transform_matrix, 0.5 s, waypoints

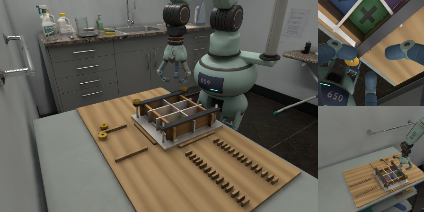R 350 -6 142, 0 0 -100, 3 -100 0, 42, tips 0 -29 132, 26 14 132, -25 14 132. Base. Camera 975 500 446, -64 -61 -46, -69 73 -1
matrix: 0.999 0.033 -0.005 0.350 0.033 -0.999 0.002 -0.006 -0.005 -0.002 -1.000 0.142; gripper: 0.042; thumb: 0.000 -0.029 0.132; index: 0.026 0.014 0.132; middle: -0.025 0.014 0.132
base: 0.000 0.000 0.000

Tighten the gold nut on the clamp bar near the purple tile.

matrix: 0.649 0.760 -0.006 0.383 0.760 -0.649 -0.003 -0.015 -0.006 -0.003 -1.000 0.147; thumb: 0.000 -0.030 0.132
